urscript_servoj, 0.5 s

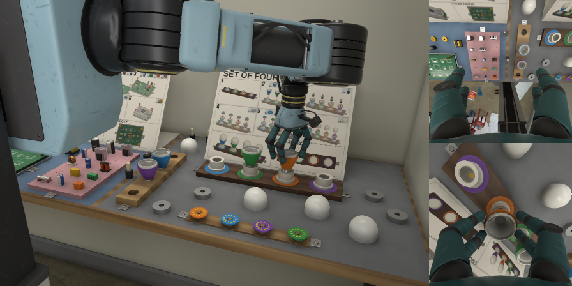R joints 78 60 -93 82 -94 76 60, 513 -373 93, -1 0 -100, -80 60 1, 49, tips 19 -32 130, 19 33 131, -19 33 131, -19 -33 131. L joints 103 33 -85 102 -77 100 -20, 437 91 324, 0 0 -100, 0 -100 0, 112, tips 19 66 131, 19 -66 131, -19 -66 131, -19 66 131. Torso joints 740. Base. Camera -360 -466 469, 88 30 -38, 33 -94 1
servoj([1.3546, 1.0441, -1.6192, 1.4226, -1.6408, 1.3231, 1.0386]) # right
rq_move(144) # right
set_thumb([0.019, -0.032, 0.130]) # right
set_index([0.019, 0.033, 0.131]) # right
set_middle([-0.019, 0.033, 0.131]) # right
set_ring([-0.019, -0.033, 0.131]) # right
servoj([1.7987, 0.5834, -1.4753, 1.7806, -1.3365, 1.7445, -0.3433]) # left
rq_move(0) # left
set_thumb([0.019, 0.066, 0.131]) # left
set_index([0.019, -0.066, 0.131]) # left
set_middle([-0.019, -0.066, 0.131]) # left
set_ring([-0.019, 0.066, 0.131]) # left
set_torso([0.740])
set_base([0.000, 0.000, 0.0000])

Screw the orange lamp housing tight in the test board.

servoj([1.3491, 1.0461, -1.6124, 1.4268, -1.6492, 1.3264, -0.1765]) # right
rq_move(143) # right
set_thumb([0.019, -0.033, 0.130]) # right
set_ring([-0.019, -0.032, 0.131]) # right
set_base([0.000, 0.000, -0.0001])
